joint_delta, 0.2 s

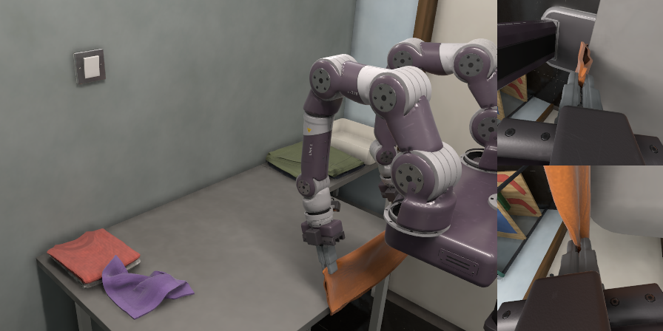R joints -8 28 56 97 -38 27 -46, 253 -226 885, -33 -33 -89, 94 -2 -34, 5. L joints -7 32 48 100 5 20 90, 269 158 880, -33 1 -94, 94 -2 -33, 7. Torso joints 810. Base. Camera -297 1094 1667, 61 -67 -43, -73 -68 2

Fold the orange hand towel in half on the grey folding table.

R503542469471527525466495 L502531482464491529507501 B500500500
